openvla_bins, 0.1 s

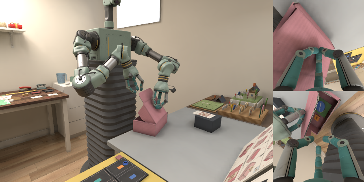R 7 -10 985, 38 87 32, -83 17 53, 28, tips 0 -22 147, 19 11 147, -19 11 147. L 126 93 951, -19 98 -2, 79 14 -59, 0, tips 0 9 146, 6 -4 145, -7 -2 146. Base. Camera 1236, 1 -97 -22

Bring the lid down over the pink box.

132 126 125 128 127 127 50 128 128 128 128 128 128 128 128 128 128 128 128 128 128 128 0 128 128 128 128 128 128 128 128 128 128 128 128
